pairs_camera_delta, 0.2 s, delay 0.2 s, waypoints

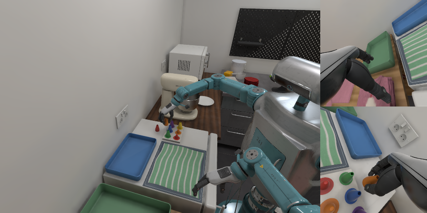R 40 103 1140, -4 85 52, -96 12 -27, 22, tips 14 26 124, 22 62 126, 4 63 125. L 192 332 671, -19 85 49, 97 10 20, 96, tips 15 12 123, 21 -106 124, 4 -106 125. Base. Camera 776, 2 -86 -51

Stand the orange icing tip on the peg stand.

R: position x=+75 y=+8 z=-1 rotation rx=-0.1 ry=-2.4 rz=-2.0 grip=-14 thumb thumb_x=+2 thumb_y=+10 thumb_z=-2 index index_x=-1 index_y=-8 index_z=-2 middle middle_x=+0 middle_y=-3 middle_z=-1 | L: position x=+0 y=+0 z=+1 rotation rx=-0.1 ry=+0.0 rz=+0.0 | base forward=-1 left=+0 turn_left=+0.0
